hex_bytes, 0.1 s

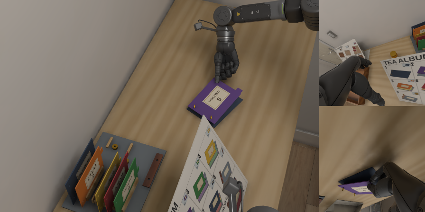R 176 1070 979, -26 24 -94, 34 93 15, 0, tips 15 42 123, 17 52 124, 6 45 63, -10 43 56, -22 42 51. L 31 797 240, 0 100 0, 99 0 13, 96, tips 15 12 123, 21 -106 124, 4 -106 125, -13 -107 122, -28 -104 102. Base. Camera 1116, -2 78 63, 100 2 0

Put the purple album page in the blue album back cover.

80180380B7CC80881BFF8800800800800800800800800800800800800800800800800800800800800800000800800800800800800800800800800800800800800800800800800
